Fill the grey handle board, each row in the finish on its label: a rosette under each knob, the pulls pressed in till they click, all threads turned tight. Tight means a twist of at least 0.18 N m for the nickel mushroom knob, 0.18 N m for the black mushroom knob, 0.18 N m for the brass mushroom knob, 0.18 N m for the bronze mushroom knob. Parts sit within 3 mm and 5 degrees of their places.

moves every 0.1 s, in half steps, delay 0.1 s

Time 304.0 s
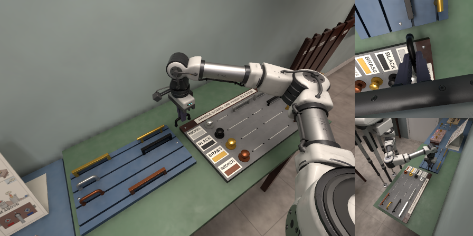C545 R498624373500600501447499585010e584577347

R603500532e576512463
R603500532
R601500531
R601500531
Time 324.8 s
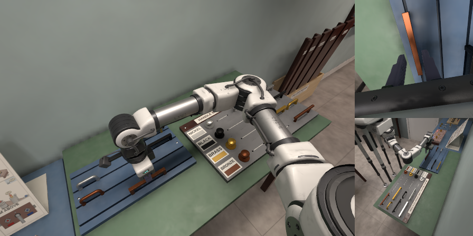C545 R462634317501600501447500585030e545581352

hold
hold
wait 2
R499510502
R499522502
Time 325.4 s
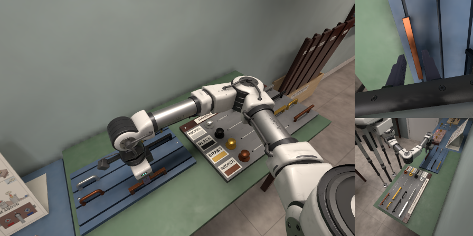C545 R461635317501600501447500585030e544581352

R501530503
R502530501
R500524500
R498518499
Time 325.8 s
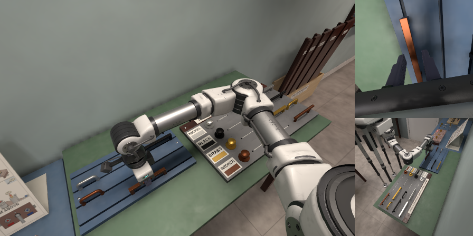C545 R461641317501600501447500585030e544584352

hold
hold
R502500501500500500470
hold
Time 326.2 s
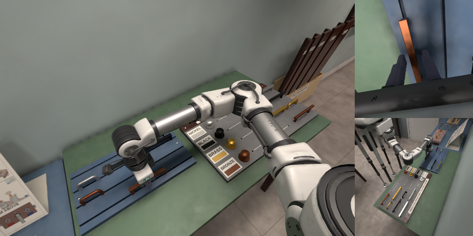C545 R461643317501600501447500585030e544585352

R500500500
hold
hold
hold
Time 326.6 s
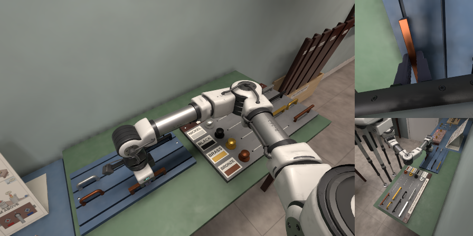C545 R461643317501600501447500585012e544585352

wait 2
R500486500
R502468501
R512444504
R525428509
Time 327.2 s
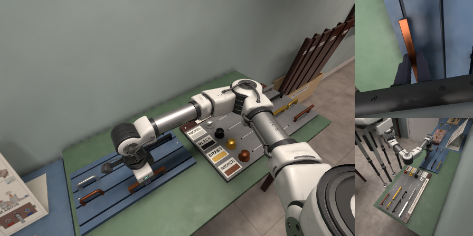C545 R461640317501600501447500585011e544583352

R553430519
R579444530500500500500
R594466536e607498495
R602486538500500500500
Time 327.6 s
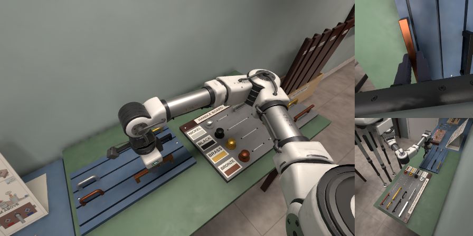C545 R472626321500600501447500585011e556577352

R604498539
R605500537e624490466
R605500537e622470454
R604500539501500498500
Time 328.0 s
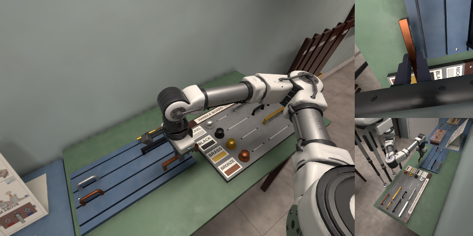C545 R494624329500600500447500585011e582577347

R604500539
R604500539
R604500539
R604500539
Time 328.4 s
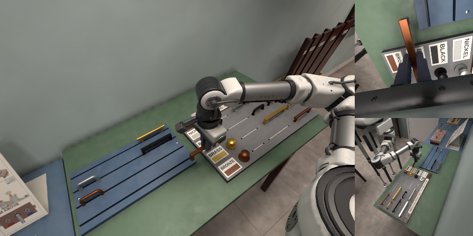C545 R517624337500600500447500585011e607577334

R602500538e584480413
R602498538e574474412
R604498539e559492418
R604500539
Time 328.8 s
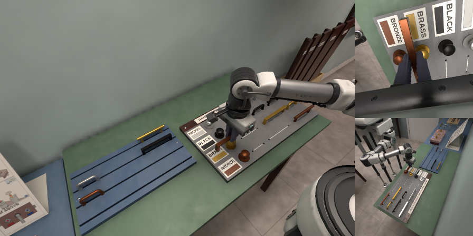C545 R540624345500600500447500585011e625576315

R604500539
R602498538
R604498539
R604500539
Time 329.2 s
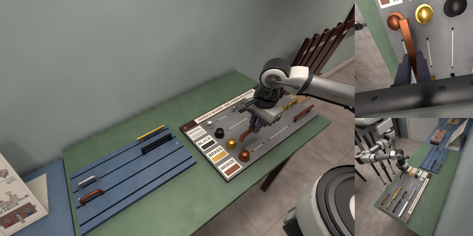C545 R563624353500600500447500585011e634578299

R601506540
R599516539
R586536534
R566554526
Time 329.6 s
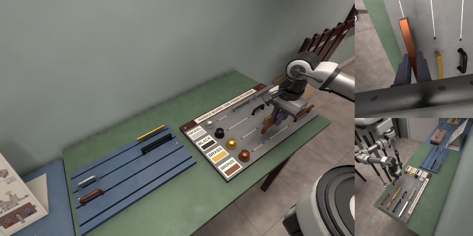C545 R586626361500600500447500585011e638580289

R535554514
R512542507
R501522503
hold
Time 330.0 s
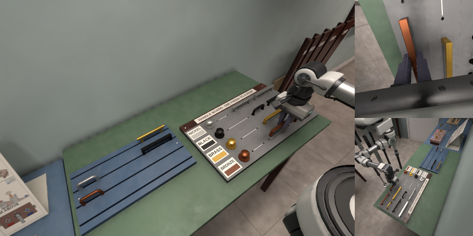C545 R595637365501600500447500585011e639585286

R498500499
hold
hold
R502502501
R504506502
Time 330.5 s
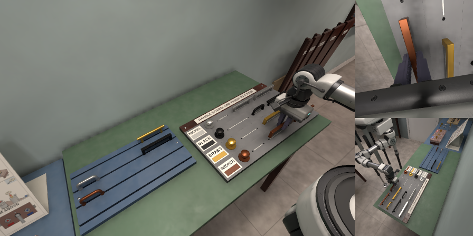C545 R595638365501600500447500585011e639586286

R502510501
R500510500
R500510500
R500510500
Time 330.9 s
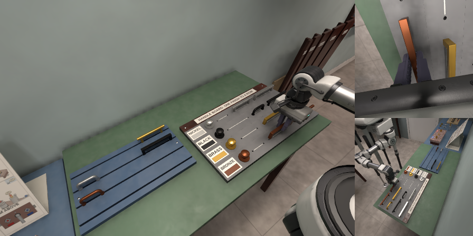C545 R596640365501600500447500585011e639587286

R500510500
R500510500
R500510500500502500500
R500510500
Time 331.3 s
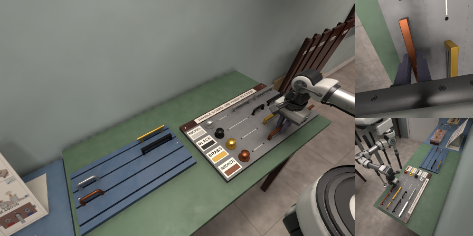C545 R596642365501600500447500585011e639588286

R500514500
R500518500
R500522500
R500524500
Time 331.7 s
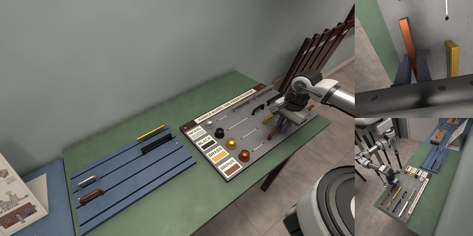C545 R596643365501600500448500585011e639588286

R500500500
hold
hold
hold
hold
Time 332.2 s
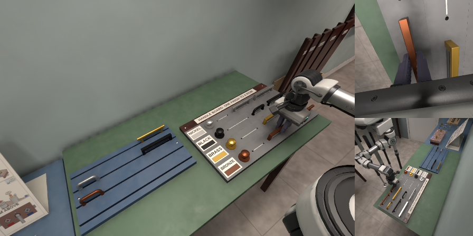C545 R596643365501600500448500585011e639588285

hold
hold
R500500500500500500516
hold
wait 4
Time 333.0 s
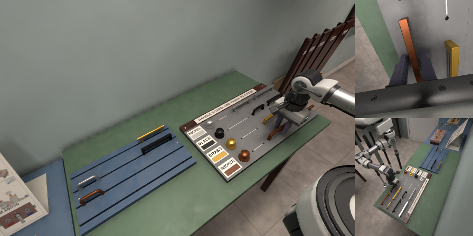C545 R596643365501600500448500585027e639588285

hold
hold
R498480499
R493460496500500500503
R464454490
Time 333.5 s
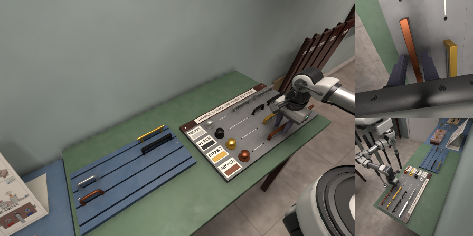C545 R595640365501600500448500585027e639587285

R431458481
R408472476
R397488473
R392498473e480500555
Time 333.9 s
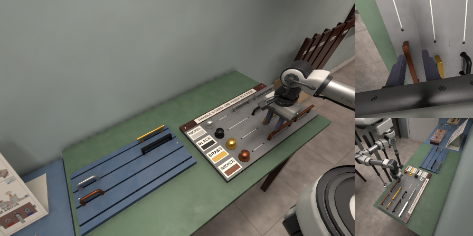C545 R579632361501600501448500585030e638582290

R392500473e475506559
R393500471
R393500471
R392502473
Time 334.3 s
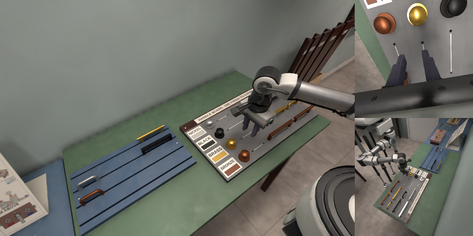C545 R556632355501600501448500585030e632582304

R392500473
R392500473
R391500472e427502582
R391500472
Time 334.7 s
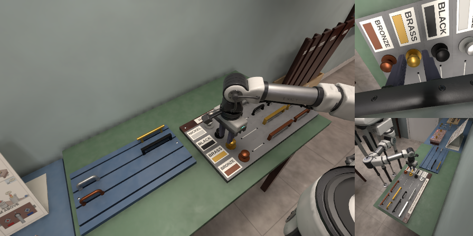C545 R532632350501600501448500585030e620580321

R392500473
R392500473
R392500473
R392500473
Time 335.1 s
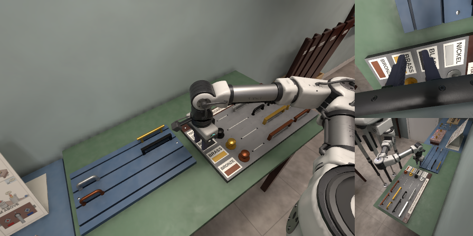C545 R508632344501600501448500585030e601579338

R392500473500498500500
R392500473e386504539
R392500473e385504530
R393500471
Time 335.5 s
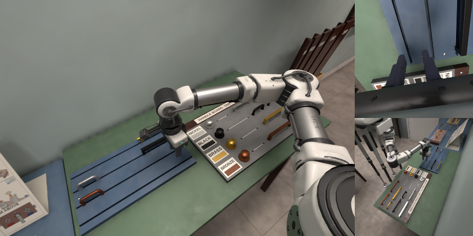C545 R484632338501600501447500585030e576578349

R393498471
R391498472
R391500472
R391500474
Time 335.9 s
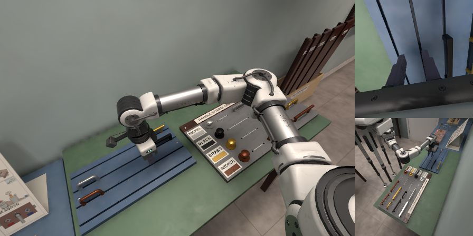C545 R460632332501600501447500585030e551577352

R392500473
R392502473
R392502473
R392500473499500502500e396506461
